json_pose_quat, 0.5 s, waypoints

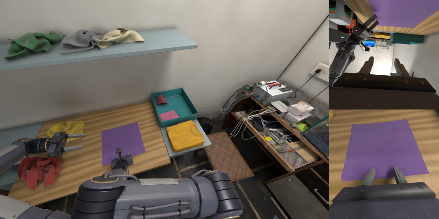R 415 144 805, 70 4 -71, 6 -100 0, 52. L 472 322 987, 0 -97 -25, 100 0 0, 60. Base. Camera 49 -19 1572, 65 -19 -73, -28 -96 0
{"right": {"position": [0.415, 0.144, 0.805], "rotation": [0.008, -0.924, -0.026, -0.381], "gripper": 0.052}, "left": {"position": [0.472, 0.322, 0.987], "rotation": [0.433, 0.558, 0.560, -0.434], "gripper": 0.060}, "base": [0.000, 0.000, 0.000]}

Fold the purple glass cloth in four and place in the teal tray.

{"right": {"position": [0.415, 0.144, 0.797]}}
